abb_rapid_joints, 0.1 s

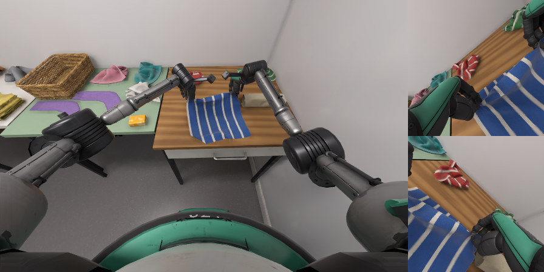R joints 52 10 -26 57 21 -61 8, 689 -154 888, 3 0 -100, 99 15 3, 0, tips 19 48 120, 24 59 126, 4 51 123, -13 51 122, -27 53 109. L joints 64 17 -66 66 28 -63 52, 655 60 889, 4 -1 -100, -100 -3 -4, 0, tips 13 -46 121, 21 -53 126, 3 -54 125, -13 -47 122, -28 -49 109. Torso joints 304. Base. Head 0 52. Camera 104 0 1348, 57 0 -82, 0 -100 0
T_ROB_R: MoveAbsJ [52.1,10.3,-25.9,57.2,21.0,-61.2,7.7], vmax, fine, tool0;
T_ROB_R: g_MoveTo 0.0;
T_ROB_R: Set_thumb [18.6,47.7,120.5];
T_ROB_R: Set_index [23.8,58.9,125.6];
T_ROB_R: Set_middle [3.9,51.1,123.5];
T_ROB_R: Set_ring [-12.5,50.8,121.9];
T_ROB_R: Set_little [-27.2,52.6,109.3];
T_ROB_L: MoveAbsJ [64.1,16.6,-66.4,65.9,28.5,-63.2,52.4], vmax, fine, tool0;
T_ROB_L: g_MoveTo 0.0;
T_ROB_L: Set_thumb [12.8,-46.1,121.1];
T_ROB_L: Set_index [21.4,-52.6,125.6];
T_ROB_L: Set_middle [2.9,-53.8,124.9];
T_ROB_L: Set_ring [-12.8,-47.3,122.0];
T_ROB_L: Set_little [-27.6,-48.9,109.2];
Set_torso [303.8];
Set_base [0.0,0.0,0.0];
Set_head [0.0,51.5];

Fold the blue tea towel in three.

T_ROB_R: MoveAbsJ [50.5,12.2,-25.1,65.9,20.6,-67.1,10.5], vmax, fine, tool0;
T_ROB_R: Set_thumb [19.2,69.2,108.3];
T_ROB_R: Set_index [20.1,39.1,117.3];
T_ROB_R: Set_middle [4.9,45.1,120.5];
T_ROB_R: Set_ring [-12.5,50.7,121.9];
T_ROB_R: Set_little [-27.2,52.2,109.2];
T_ROB_L: MoveAbsJ [66.1,19.0,-66.0,70.9,31.1,-66.8,51.5], vmax, fine, tool0;
T_ROB_L: Set_thumb [20.0,-76.7,102.3];
T_ROB_L: Set_index [18.8,-30.4,114.5];
T_ROB_L: Set_middle [5.1,-42.4,119.6];
T_ROB_L: Set_ring [-12.8,-47.9,122.0];
T_ROB_L: Set_little [-27.3,-49.5,109.1];
Set_base [-0.1,0.0,0.0];
